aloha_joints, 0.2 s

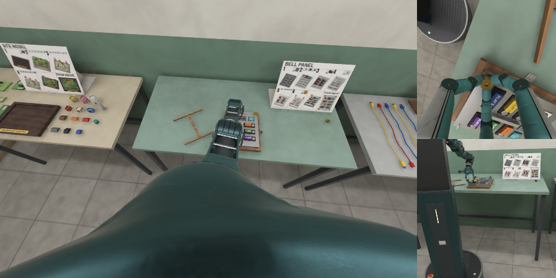R joints 22 48 21 -5 -109 -7, 489 -172 907, 1 -1 -100, 97 -25 1, 17, tips 0 -17 151, 15 9 152, -14 8 151. Torso joints 830. Base. Head -7 62. Camera 95 -9 1706, 47 -5 -88, -12 -99 0
[0.376, 0.842, 0.370, -0.087, -1.896, -0.118, 0.11, 0.000, -0.017, 0.151, 0.015, 0.009, 0.152, -0.014, 0.008, 0.151, 0.830, 0.000, 0.000, 0.000, -0.117, 1.083]

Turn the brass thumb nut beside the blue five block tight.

[0.443, 0.809, 0.443, 0.205, -1.916, 0.304, 0.15, 0.000, 0.012, 0.132, -0.021, -0.012, 0.122, 0.020, -0.012, 0.122, 0.831, 0.000, 0.000, 0.000, -0.117, 1.083]
